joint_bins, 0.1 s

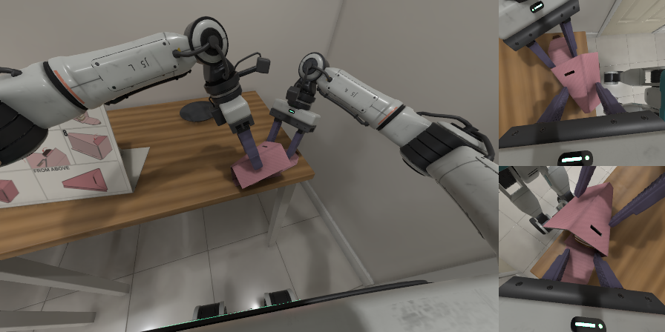R joints 74 31 -63 70 -84 103 -88, 503 -148 18, -26 34 -90, 79 61 0, 60. L joints 95 10 -84 77 -73 84 -13, 459 -66 85, -12 -30 -95, -97 -15 17, 69. Torso joints 236. Base. Head -9 49. Camera 145 -11 402, 66 -10 -75, -15 -99 0

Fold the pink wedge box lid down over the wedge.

128 128 128 128 128 128 128 120 129 130 126 136 122 123 134 129 128 128 128 128 128 128
